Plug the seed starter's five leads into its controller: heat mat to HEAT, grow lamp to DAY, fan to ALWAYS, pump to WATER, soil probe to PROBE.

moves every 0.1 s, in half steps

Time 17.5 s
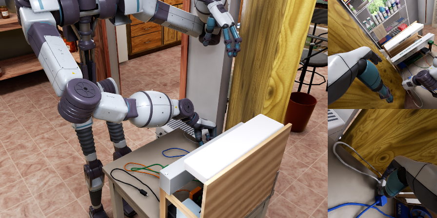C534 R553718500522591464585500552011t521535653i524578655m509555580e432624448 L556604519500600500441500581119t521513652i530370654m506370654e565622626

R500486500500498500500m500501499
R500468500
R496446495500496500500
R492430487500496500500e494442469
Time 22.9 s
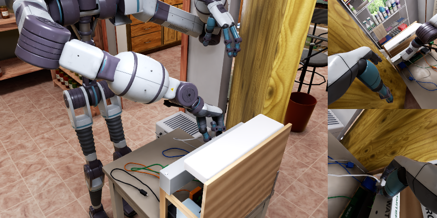C534 R549673458526591467577500563014t525534654i526580655m509556579e421569430 L556604519500600500441500581119t521513652i530370654m506370654e565622626

R500500500t500499500
R496484507t500497500i500502500
R489468512t499493499i499507499m500499504
R474450521500496500500t497492500i497511499m500500507e476460493
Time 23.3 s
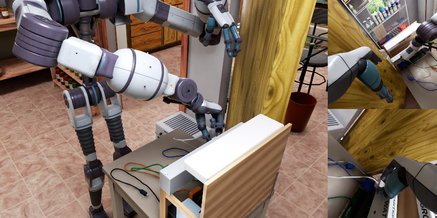C534 R548669460526591467577500563020t525529653i525584655m509555581e420567430 L556604519500600500441500581119t521513652i530370654m506370654e565622626

R456448530500488500500t497501500i497502500m500500507e465450491
R434468538500476500500t498500500i498501500m500500508e456452487
R416498540500466500500t499499500i499501500m500499506e448470484
R406516540500460500500t499498500m500499505
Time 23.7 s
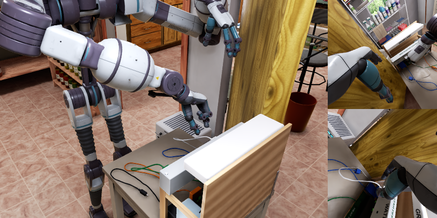C534 R534664468532590472565500576023t522528653i523588655m509555590e411559427 L556604520500600500441500581119t521513652i530370654m506370654e565622626

R403518541502460501500t499498500
R405520542502458501500m500500502
R406526540502458501500
R416534535502458501500
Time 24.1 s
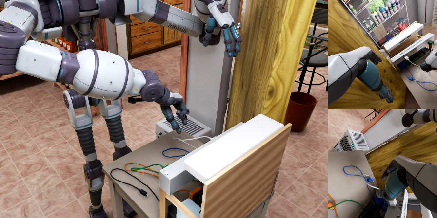C534 R515668476539590482540500592025t522527653i523589655m509554593e395569422 L556604519500600500441500581119t521513652i530370654m506370654e565622626

R428546529502462501500e442584490
R441574523502474501500e463572497
R453596517e480562501
R467614509e494566506
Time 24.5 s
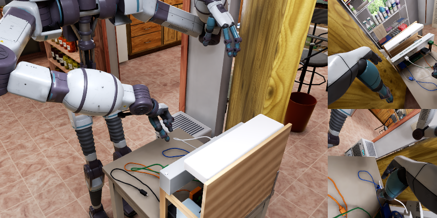C534 R504684481541590489526500597025t521527653i523589655m509554593e386583421 L556604520500600500441500581119t521513652i530370654m506370654e565622626

R486616500e506572509
R513612492e523578516
R541604489e542582521
R571582495e564574526
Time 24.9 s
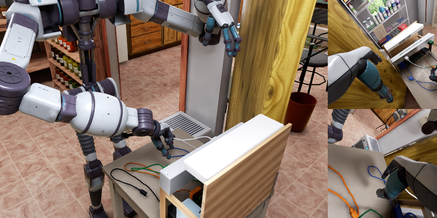C534 R508706479541591490526499597025t521527653i523589655m509554593e390599423 L556604519501600500441500581119t521513652i530370654m506370654e565622626

R592562506e583560531
R601534532e598534534
R599516554e604516536
R594502553e598508534
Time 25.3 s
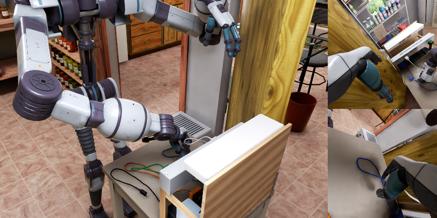C534 R528713486541591490526499597025t521527653i523589655m509554593e408609430 L556604519500600500441500581119t521513652i530370654m506370654e565622626

R586498536e581508533
R567494516e555508525
R542494502e532506517
R519498496
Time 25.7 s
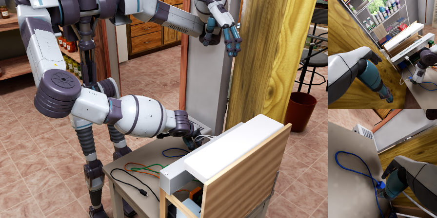C534 R540712489540591489526500597025t521527653i523589655m509554593e420610436 L556604520500600500441500581119t521513652i530370654m506370654e565622626

hold
hold
hold
hold
hold
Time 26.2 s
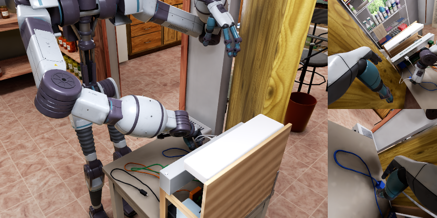C534 R540712489541591489526500597025t521527653i523589655m509554593e421611436 L556604520500600500441500581119t521513652i530370654m506370654e565622626

R500498500
hold
hold
hold
R510510507500504500500
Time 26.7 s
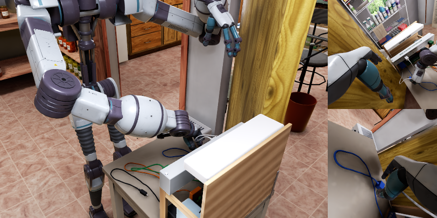C534 R540712489541591489526500597025t521527653i523589655m509554593e421611436 L556604520500600500441500581119t521513652i530370654m506370654e565622626

R518518512501508503500t500502500i500498500
R523526513t500505500i500495500
R522528503t500505500
R513524499t500505500i500495500
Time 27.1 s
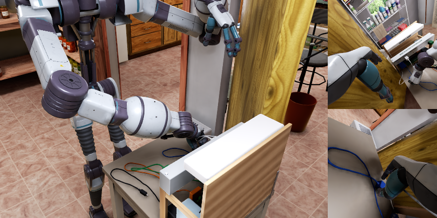C534 R544716491539591488529500596019t522530653i523586655m509554593e425614439 L556604520500600500441500581119t521513652i530370654m506370654e565622626

R504514498t500504500i501495500
Rt500504500i501495500
Rt500504500i501495500
Rt499504500i500495500
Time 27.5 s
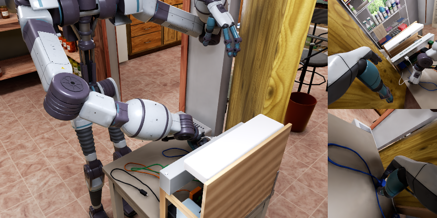C534 R545718490540591488529500596013t522534653i524581655m509554593e425615440 L556604519500600500441500581119t521513652i530370654m506370654e565622626

Rt500503499i500496499
Rt500511497i501489497m500500497
Rt502518495i503482495m500499496
Rt502520495i503481495
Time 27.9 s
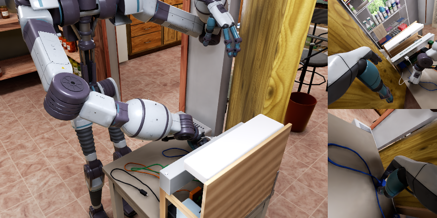C534 R545718490540591488529500596011t521536653i523579655m509554590e425615440 L556604519500600500441500581119t521513652i530370654m506370654e565622626

Rt502519495m500500496
Ri503482494m500500496
Rm500500496
R498500499500502500500t502519495i503481494m500500496
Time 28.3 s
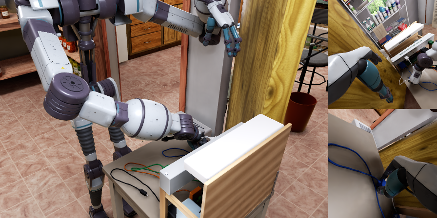C534 R545718490540591488529500596010t521536653i524578655m509554586e425615440 L556604520500600500441500581119t521513652i530370654m506370654e565622626

R486498503e497480491
R470494509500504500500m500500496e492466483
R449488519498508499500
R436484524500510500500m500501497
